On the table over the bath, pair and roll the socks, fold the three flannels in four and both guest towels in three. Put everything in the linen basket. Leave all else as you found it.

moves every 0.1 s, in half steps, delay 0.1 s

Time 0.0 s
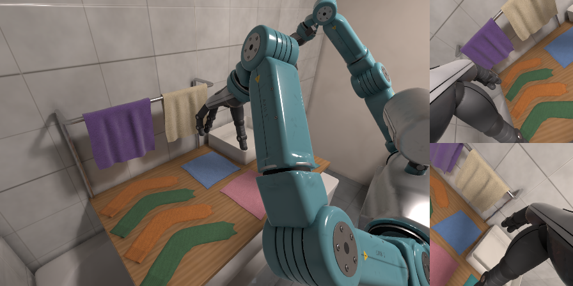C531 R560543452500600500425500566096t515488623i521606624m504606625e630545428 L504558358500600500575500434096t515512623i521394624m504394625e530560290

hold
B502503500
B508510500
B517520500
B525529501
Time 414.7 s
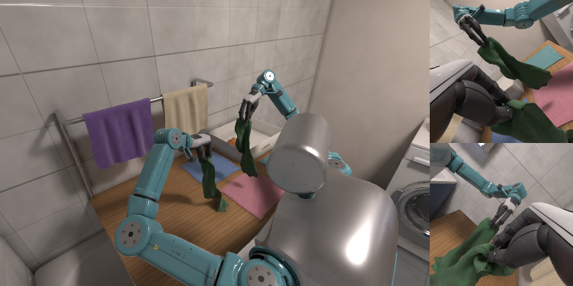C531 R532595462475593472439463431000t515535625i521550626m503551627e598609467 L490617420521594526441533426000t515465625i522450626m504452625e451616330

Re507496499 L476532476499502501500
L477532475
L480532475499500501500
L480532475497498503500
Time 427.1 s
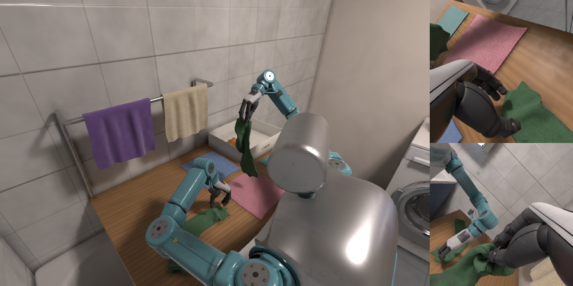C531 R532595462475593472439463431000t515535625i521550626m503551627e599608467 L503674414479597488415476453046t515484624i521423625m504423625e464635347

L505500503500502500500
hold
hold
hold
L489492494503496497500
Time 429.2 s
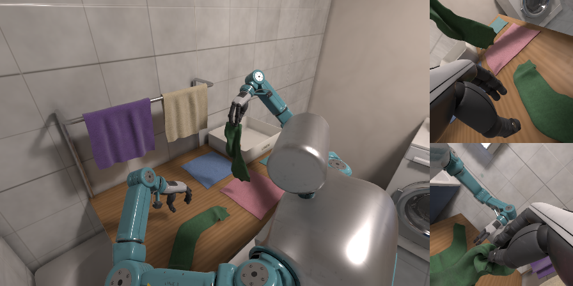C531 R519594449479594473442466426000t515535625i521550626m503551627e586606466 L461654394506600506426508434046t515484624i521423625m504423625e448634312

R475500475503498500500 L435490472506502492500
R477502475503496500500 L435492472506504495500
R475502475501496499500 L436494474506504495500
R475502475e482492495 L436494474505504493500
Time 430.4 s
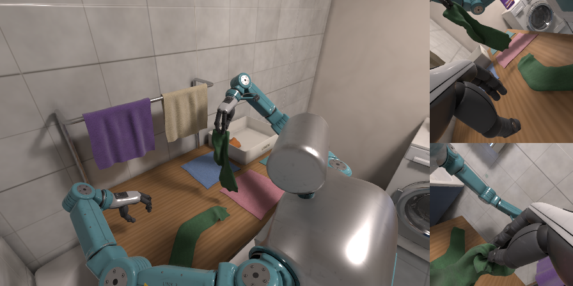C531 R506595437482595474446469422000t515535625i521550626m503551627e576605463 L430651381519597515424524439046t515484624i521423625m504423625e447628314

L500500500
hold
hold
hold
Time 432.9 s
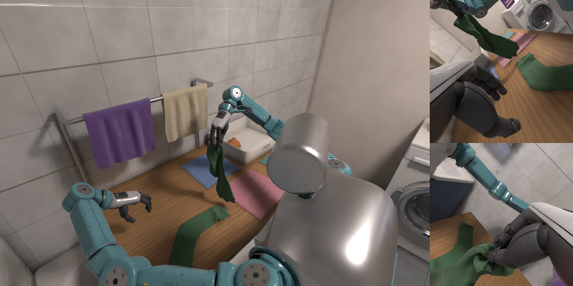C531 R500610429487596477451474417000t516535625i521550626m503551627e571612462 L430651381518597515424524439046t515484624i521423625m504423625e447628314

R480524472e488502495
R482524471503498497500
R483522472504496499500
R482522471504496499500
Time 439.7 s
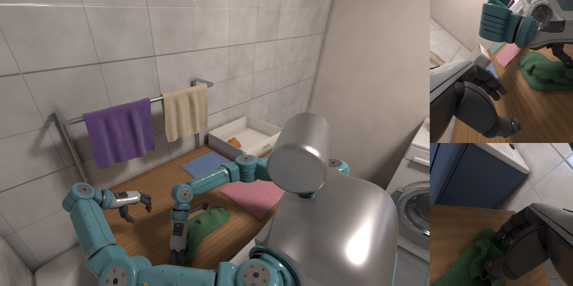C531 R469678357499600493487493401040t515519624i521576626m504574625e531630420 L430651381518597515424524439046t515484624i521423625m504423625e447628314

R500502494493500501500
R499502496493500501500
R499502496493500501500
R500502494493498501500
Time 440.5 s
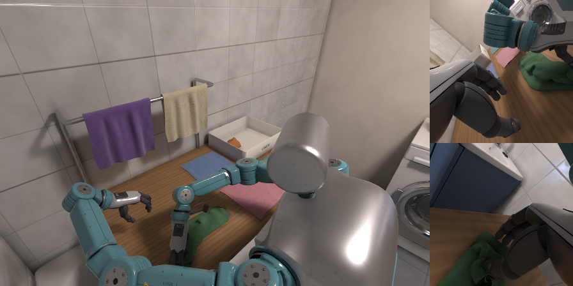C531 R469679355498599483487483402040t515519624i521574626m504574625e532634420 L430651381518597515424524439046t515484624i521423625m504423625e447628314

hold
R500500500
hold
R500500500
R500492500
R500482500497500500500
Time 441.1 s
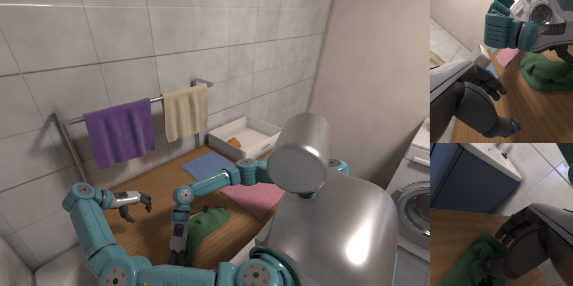C531 R469679354498599483487483402040t515519624i521574626m504574625e532634420 L430651381518597515424524439046t515484624i521423625m504423625e447628314

R500472500496502501500e501484513
R500466503496502501500e502476517
R502468511493504501500e507478526
R503474521487506501500e515492535
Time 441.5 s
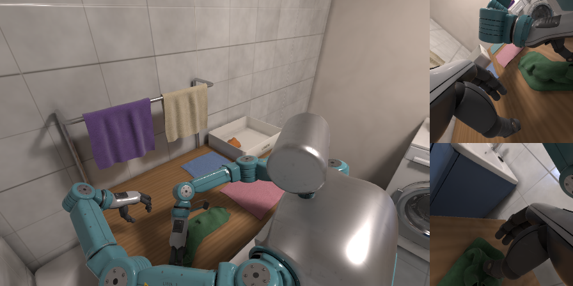C531 R469672355497598480486480403040t515519624i521574626m504574625e532630424 L430651381519597515424524439046t515484624i521423625m504423625e447628314

R505484533487506501500
R505492539489504502500
R505496539493504501500e520504531
R505498533494504500500e517500525
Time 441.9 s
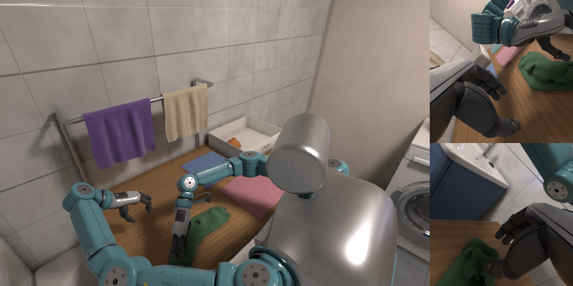C531 R470669361494596472483472406040t515519624i521574626m504574625e537631431 L430651381518597515424524439046t515484624i521423625m504423625e447628314

R503500524496502501500e513502518
R502502517
R501500510
hold
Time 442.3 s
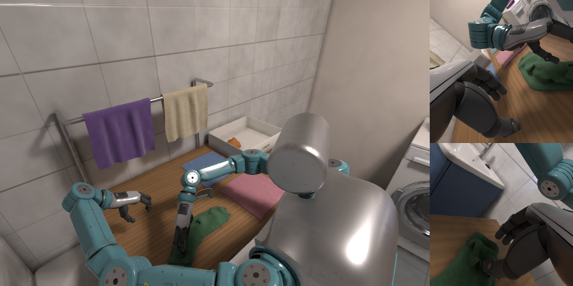C531 R470669366493595470481469407040t515519624i521574626m504574625e539631434 L430651381519597515424524439046t515484624i521423625m504423625e447628314

R500500500
hold
R500502500499500499500
R497504505497500500500
R492510509494500503500
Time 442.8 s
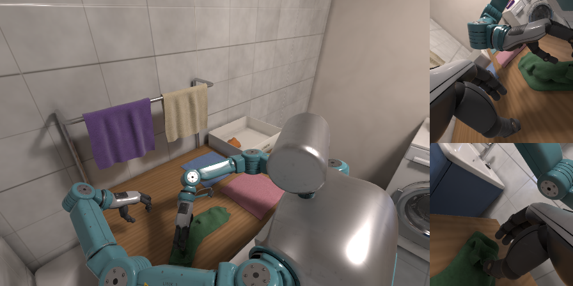C531 R470669366494595469481469407040t515519624i521574626m504574625e539632434 L430651381518597515424524439046t515484624i521423625m504423625e447628314

R491518514491500502500
R491526514490500501500
R493530507493500501500
R496532496
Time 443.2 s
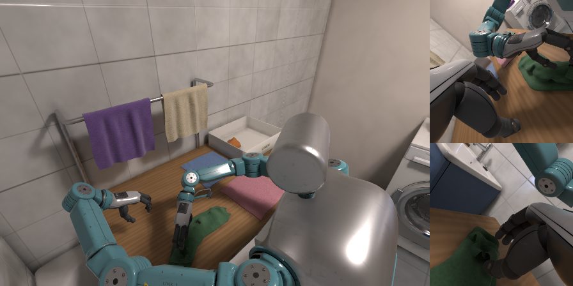C531 R468674369493593463482463409040t515519624i521574626m504574625e539637433 L430651381518597515424524439046t515484624i521423625m504423625e447628314

R498524486
R497516476
R496506469
R493500466
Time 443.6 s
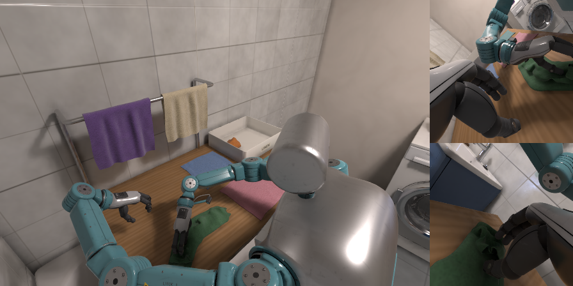C531 R468678365493593463482462409040t515519624i521574626m504574625e538640429 L430651381518597515424524439046t515484624i521423625m504423625e447628314

R493496466497500500500
R495494467496500501500e491498487
R496490466494500503500e492496488
R495488467493500501500e492494488
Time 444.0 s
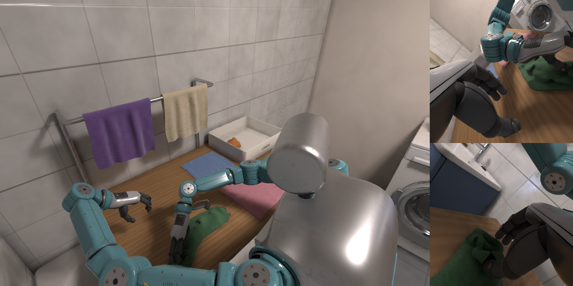C531 R466677358492592461482460410040t515519624i521574626m504574625e536639426 L430651381518597515424524439046t515484624i521423625m504423625e447628314

R495492467493502501500e491494487
R493496466493502501500e492498485
R495498464494502503500
R495504464494502503500
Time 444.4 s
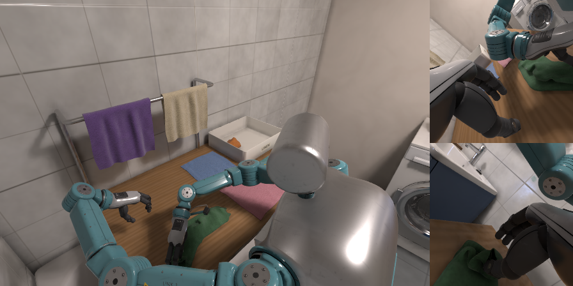C531 R465675350491590457482456412040t515519624i521574626m504574625e534639423 L430651381518597515424524439046t515484624i521423625m504423625e447628314

R495504467493502501500
R495504467493504501500
R495500467494504503500
R495494470496502501500
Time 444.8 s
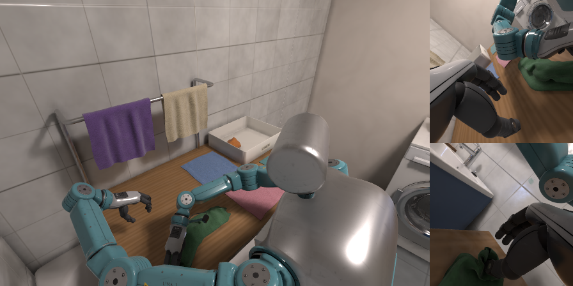C531 R464676343489587453480451415040t515519624i521574626m504574625e533642419 L430651381518597515424524439046t515484624i521423625m504423625e447628314

R496486477
R498480486
R499480493
R500486497
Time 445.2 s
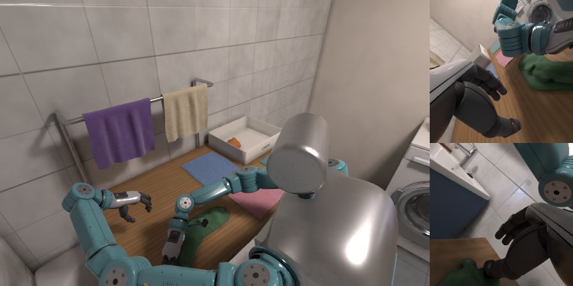C531 R463673338489587452480450416040t515519624i521574626m504574625e532640417 L430651381518597515424524439046t515484624i521423625m504423625e447628314

R499492499
hold
hold
hold
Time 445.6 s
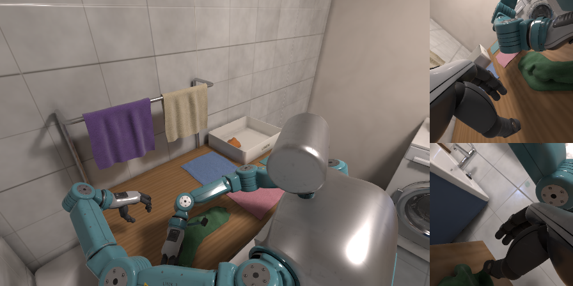C531 R463671338489587452480450416040t515519624i521574626m504574625e532640417 L430651381518597515424524439046t515484624i521423625m504423625e447628314

R505488514503504500500t500497500i500503500m500503500
R511474530506508497500e509470546
R519466548509512498500e515454565
R525468561512514495500
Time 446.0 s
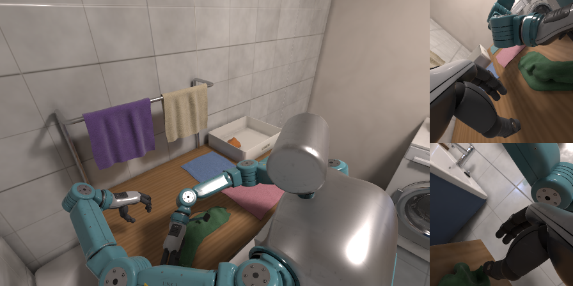C531 R465667344487589456475454415045t515517624i521577626m504577625e534634425 L430651381519597515424524439046t515484624i521423625m504423625e447628314

R531478574512516495500
R537486580512516495500
R539492583509516495500e548458572
R538494581509516495500
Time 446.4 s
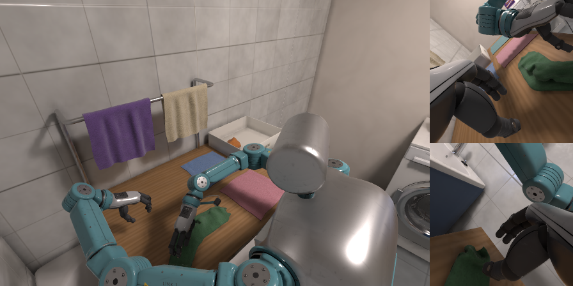C531 R472664361485592465463462415046t515516624i521577626m504577625e543625442 L430651381519597515424524439046t515484624i521423625m504423625e447628314

R539494580509516495500
R542496580510516493500
R545498580510516493500e561462550
R547496579509516495500e564460545
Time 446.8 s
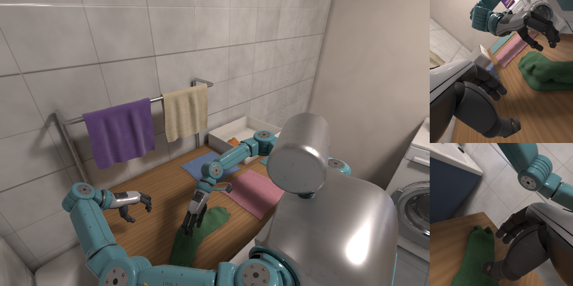C531 R482663379484595474451469418046t515516624i521577626m504577625e556617454 L430651381519597515424524439046t515484624i521423625m504423625e447628314

R551498575509516495500
R556500571510516493500
R557502570507518493500
R559504568506520495500e579474528
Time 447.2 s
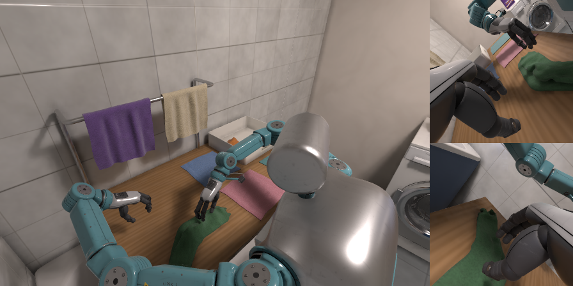C531 R493663395485597481440476424046t515516624i521577626m504577625e572610462 L430651381519597515424524439046t515484624i521423625m504423625e447628314

R561508569505520493500e579478523
R562512566505520493500e581484519
R562516566505520493500e583494515
R560518564506518495500e584498510
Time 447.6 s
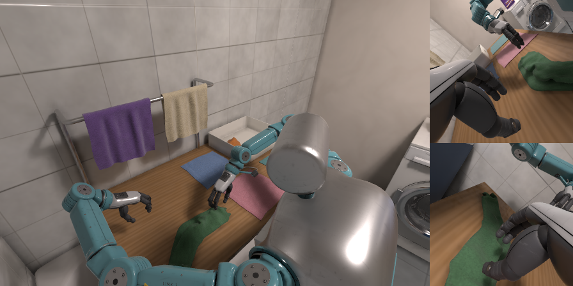C531 R507665409486598487428481433046t515516624i521577626m504577625e591607466 L430651381519597515424524439046t515484624i521423625m504423625e447628314

R555518558506516495500e578502506
R548516548503514495500e562504501
R536514535502512496500
R525510525503508497500
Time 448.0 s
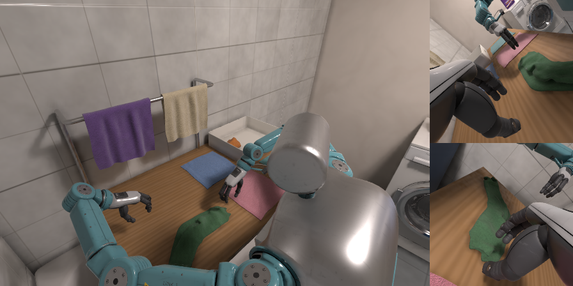C531 R517669420488599491421485441046t515516624i521577626m504577625e605608467 L430651381519597515424524439046t515484624i521423625m504423625e447628314

R512504513
R504500504
hold
hold
L510506502499500501500
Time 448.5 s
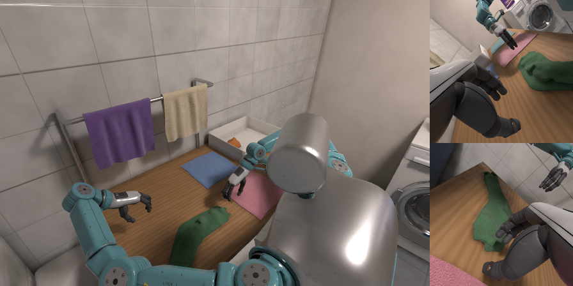C531 R519669422489599492420486442046t515516624i521577626m504577625e607608467 L430651381518597515424524439046t515484624i521423625m504423625e447628314

L521514503496500504500
L531524505492498509500
L539528505491498511500e499516472
L546530507491498511500
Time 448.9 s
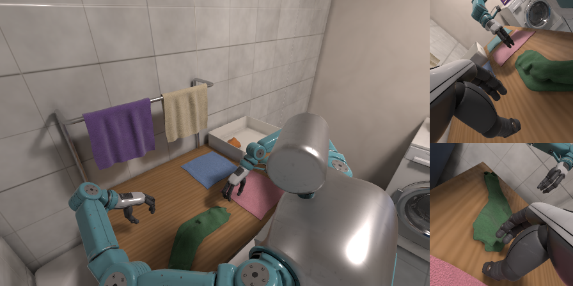C531 R519669422489599492420486442046t515516624i521577626m504577625e607608467 L435655382513598511423517438046t515484624i521423625m504423625e447632310

L549530507491498511500
L549532507491498511500
L549530507491498511500
L549530504489498512500
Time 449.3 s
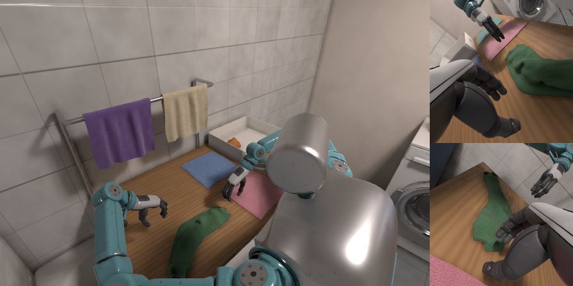C531 R519669422489599492420486442046t515516624i521577626m504577625e607608467 L445661383505600504423506436046t515484624i521423625m504423625e447635306

L549528504491498511500
L551524506492498509500
L554524506491498508500
L554520506491498508500
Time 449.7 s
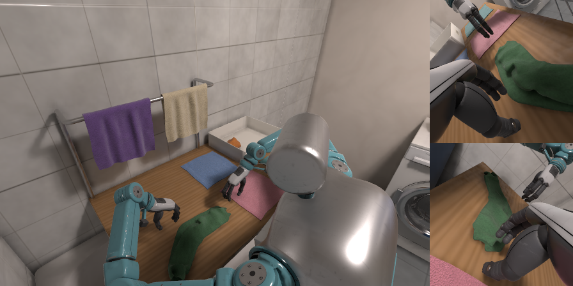C531 R519669422489599492420486442046t515516624i521577626m504577625e607608467 L455667384496600497424495435046t515484624i521423625m504423625e448638305

L554522506494498508500
L551526503492496509500
L545532500491496508500
L531536499494498505500
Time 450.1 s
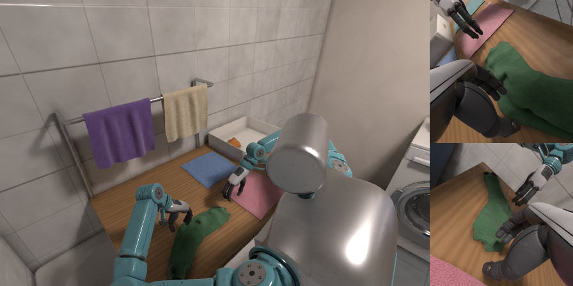C531 R519669422489599492420486442046t515516624i521577626m504577625e607608467 L466673384489599490427486433046t515484624i521423625m504423625e449640307

L517538495496500504500
L507530496
L503522497
L500512500
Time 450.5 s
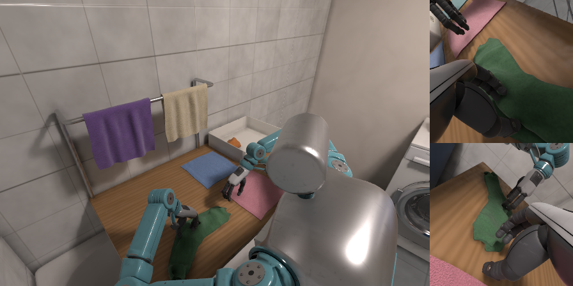C531 R519669422489599492420486442046t515516624i521577626m504577625e607608467 L470680384487598488427482434046t515484624i521423625m504423625e450643307

hold
hold
hold
L497500503e497492500
L494500505
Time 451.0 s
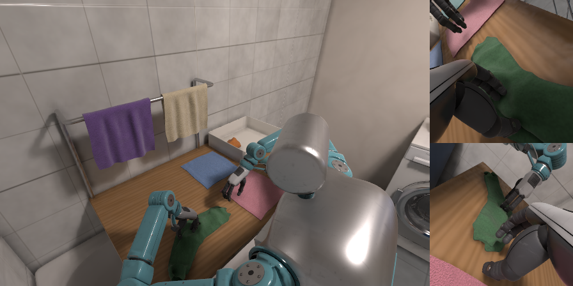C531 R519669422489599492420486442046t515516624i521577626m504577625e607608467 L470681384487598488427482434046t515484624i521423625m504423625e450642307

L490500509
L488502511
L488500513
L488500513
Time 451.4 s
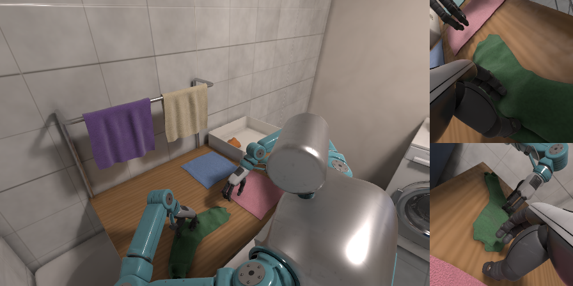C531 R519669422489599492420486442046t515516624i521577626m504577625e607608467 L467681386487598488427482434046t515484624i521423625m504423625e450642309

L488500513
L487500512
L490500509
L494500505
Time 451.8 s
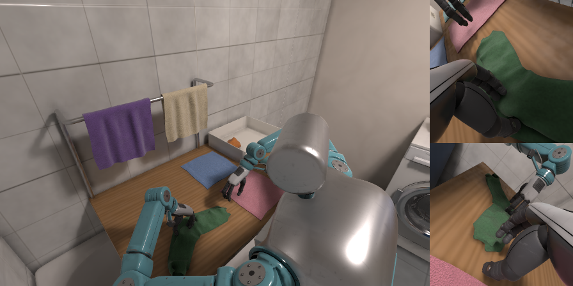C531 R519669422489599492420486442046t515516624i521577626m504577625e607608467 L465681388487598488427482434046t515484624i521423625m504423625e450641311

L497500503
hold
hold
hold
L499486501
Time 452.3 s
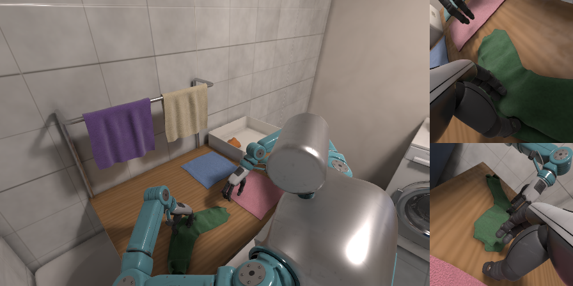C531 R519669422489599492420486442046t515516624i521577626m504577625e607608467 L464681389487598488427482434046t515484624i521423625m504423625e450641312

L496468501501500499500
L484454501504504496500
L470450497508506491500
L452452492512508487500
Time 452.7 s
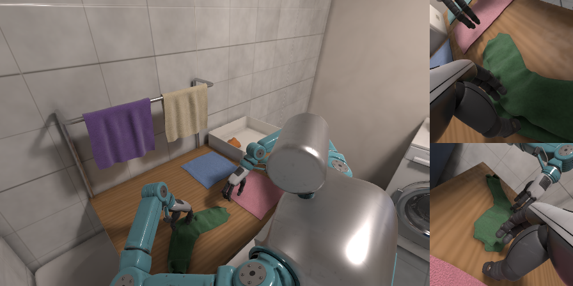C531 R519669422489599492420486442046t515516624i521577626m504577625e607608467 L462673389489599490426485435046t515484624i521423625m504423625e449638312

L440460490514512482500
L435468494517514480500
L433474501515514478500
L439482507514514480500
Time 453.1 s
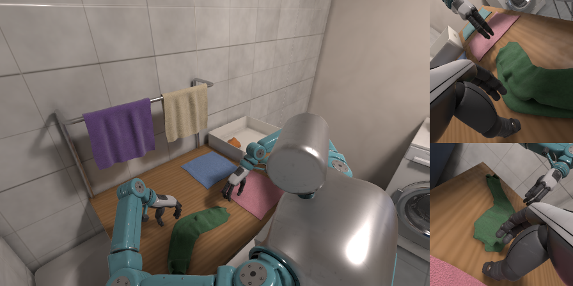C531 R519669422489599492420486442046t515516624i521577626m504577625e607608467 L450665388503600502420503441046t515484624i521423625m504423625e448636312

L450488513512514481500
L463492512511512485500
L474496510508508491500
hold
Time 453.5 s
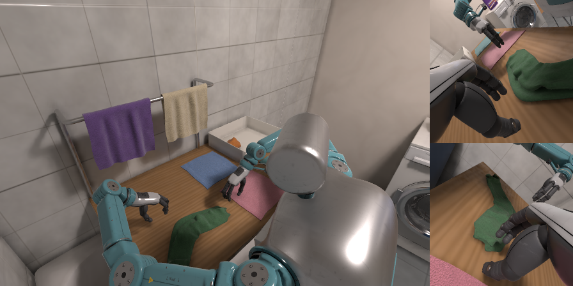C531 R519669422489599492420486442046t515516624i521577626m504577625e607608467 L440662391517598510416520450046t515484624i521423625m504423625e450633322

L497500503
hold
hold
R493502495500502500500
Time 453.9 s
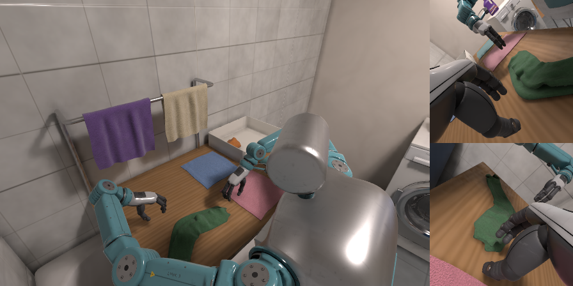C531 R519669422489599492420486442046t515516624i521577626m504577625e607608467 L440662391518598510416520450046t515484624i521423625m504423625e450632322

R484504491500504500500
R475504487501504499500
R471508483501506499500
R467512481501506499500
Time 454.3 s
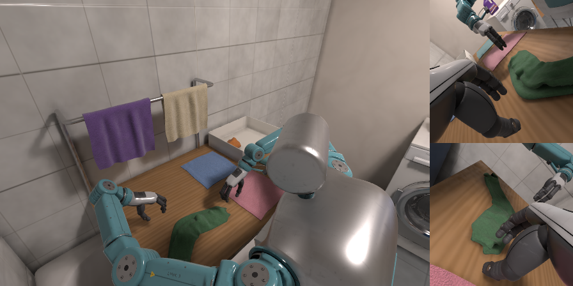C531 R515670420489599493418487444046t515516624i521577626m504577625e601606467 L440662391517598510416520450046t515484624i521423625m504423625e450632322

R467516481501508499500
R470518481501508499500
R471522483501508499500e455498495
R473526484501508499500e458504495
